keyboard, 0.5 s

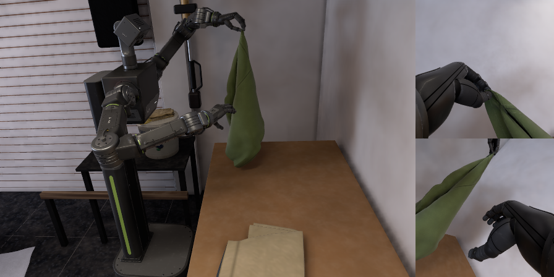R 31 486 1179, 48 71 52, 49 -71 51, 60, tips 13 3 105, 18 76 105, 3 76 105, -10 76 102, -23 78 90. L 134 190 1468, 65 71 -28, -65 71 28, 0, tips 14 -39 102, 16 -48 106, 4 -43 104, -10 -41 102, -23 -42 92. Base. Camera 888, -3 43 90, 100 8 0

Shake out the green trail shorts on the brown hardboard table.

R> d3 f8 s4 q1 x1 L> a5 s2 e12
